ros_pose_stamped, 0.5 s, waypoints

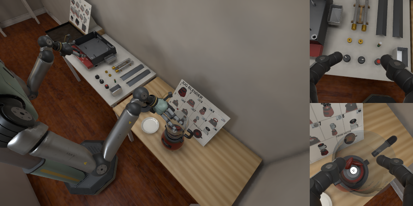R 635 -486 372, 49 -55 -67, -50 -81 30, 43, tips 0 -31 145, 23 100 131, 0 29 147, -23 101 131. L 508 307 375, 67 4 -74, 4 -100 -1, 53, tips 0 37 145, 23 -100 131, 0 -34 146, -23 -98 133. Base. Camera 273 -715 1131, 37 39 -84, 73 -69 0
right_pose: {position: {x: 0.6354, y: -0.4859, z: 0.3724}, orientation: {x: 0.893, y: -0.194, z: 0.328, w: 0.239}}
right_gripper: {position: 0.0428}
right_thumb: {thumb_x: 0.0000, thumb_y: -0.0313, thumb_z: 0.1449}
right_index: {index_x: 0.0230, index_y: 0.1001, index_z: 0.1311}
right_middle: {middle_x: 0.0000, middle_y: 0.0292, middle_z: 0.1466}
right_ring: {ring_x: -0.0230, ring_y: 0.1009, ring_z: 0.1307}
left_pose: {position: {x: 0.5081, y: 0.3072, z: 0.3753}, orientation: {x: -0.932, y: -0.019, z: -0.361, w: 0.013}}
left_gripper: {position: 0.0533}
left_thumb: {thumb_x: 0.0000, thumb_y: 0.0366, thumb_z: 0.1448}
left_index: {index_x: 0.0230, index_y: -0.1000, index_z: 0.1315}
left_middle: {middle_x: 0.0000, middle_y: -0.0344, middle_z: 0.1464}
left_ring: {ring_x: -0.0230, ring_y: -0.0977, ring_z: 0.1335}
base: {forward: 0.0000, left: 0.0000, turn_left: 0.000}

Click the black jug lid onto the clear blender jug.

right_pose: {position: {x: 0.6479, y: -0.3423, z: 0.3483}, orientation: {x: 0.937, y: -0.065, z: 0.303, w: 0.162}}
right_gripper: {position: 0.0735}
right_thumb: {thumb_x: 0.0000, thumb_y: -0.0467, thumb_z: 0.1449}
right_index: {index_x: 0.0230, index_y: 0.1028, index_z: 0.1294}
right_middle: {middle_x: 0.0000, middle_y: 0.0446, middle_z: 0.1466}
right_ring: {ring_x: -0.0230, ring_y: 0.1040, ring_z: 0.1285}
left_pose: {position: {x: 0.5083, y: 0.3082, z: 0.3749}, orientation: {x: -0.932, y: -0.019, z: -0.361, w: 0.013}}
left_gripper: {position: 0.0540}
left_thumb: {thumb_x: 0.0000, thumb_y: 0.0367, thumb_z: 0.1448}
left_index: {index_x: 0.0230, index_y: -0.1027, index_z: 0.1288}
left_middle: {middle_x: 0.0000, middle_y: -0.0342, middle_z: 0.1465}
left_ring: {ring_x: -0.0230, ring_y: -0.1023, ring_z: 0.1288}
base: {forward: 0.0000, left: -0.0001, turn_left: 0.000}
